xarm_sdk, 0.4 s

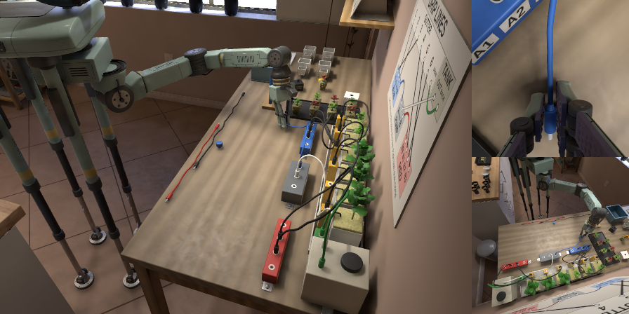R 858 -46 29, 11 -26 -96, -92 -39 0, 10. Base. Camera 610 -1104 724, 4 78 -63, 100 -6 -1
arm.set_servo_cartesian([858.2, -46.2, 28.8, 179.8, -16.3, -67.0])
arm.set_gripper_position(73)
base.move(0.0, 0.0, 0.0)

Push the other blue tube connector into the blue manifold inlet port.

arm.set_servo_cartesian([850.1, -89.0, 82.5, 180.4, -26.1, -51.7])
arm.set_gripper_position(0)
base.move(0.1, 0.2, 0.0)
